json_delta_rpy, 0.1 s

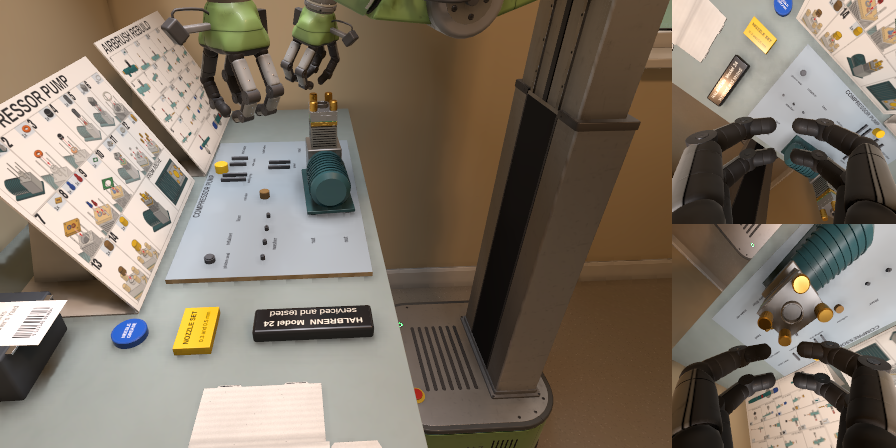R 401 -81 1018, 18 -16 -97, 61 80 -2, 25, tips 17 -20 130, 18 21 130, -18 17 130, -18 -17 130. L 490 238 1063, 0 0 -100, 65 -76 0, 15, tips 19 15 131, 18 -16 131, -18 -15 130, -18 15 130. Base. Camera 389 846 1278, -4 -83 -55, -100 5 0

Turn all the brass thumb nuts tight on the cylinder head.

{"right": {"position": {"x": 0.2, "y": 3.3, "z": 0.1}, "rotation": {"roll": 0.9, "pitch": 1.4, "yaw": 11.1}, "grip": 0.17, "index": {"index_x": 0.0, "index_y": -0.9, "index_z": -0.3}}}
